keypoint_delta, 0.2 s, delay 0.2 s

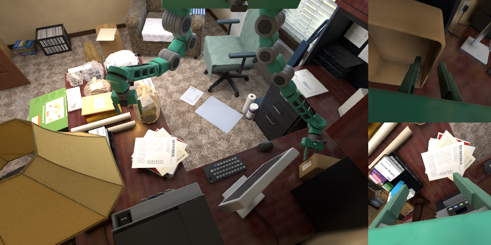R -275 821 625, 0 100 0, 100 0 1, 104. L 759 1118 473, -29 43 -86, -95 0 32, 36. Base. Camera 1240, 1 83 56, 100 -1 0

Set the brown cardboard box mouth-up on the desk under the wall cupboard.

R500500500 L500500500535500488467500511 B500500500
